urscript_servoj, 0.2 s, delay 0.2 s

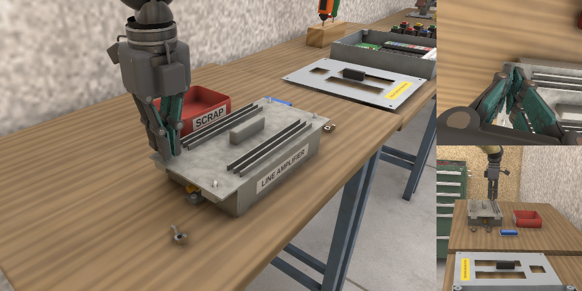R joints 135 23 45 95 -48 -69 70, 764 -84 88, 1 0 -100, -38 -93 0, 3. Torso joints 453. Camera 466 253 352, 44 -73 -52, -86 -51 -1
servoj([2.3629, 0.3981, 0.7840, 1.6630, -0.8441, -1.2006, 1.2141])
rq_move(248)
set_torso([0.453])

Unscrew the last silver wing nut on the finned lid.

servoj([2.2702, 0.4717, 0.9322, 1.6611, -0.9604, -1.2962, 0.4550])
rq_move(255)
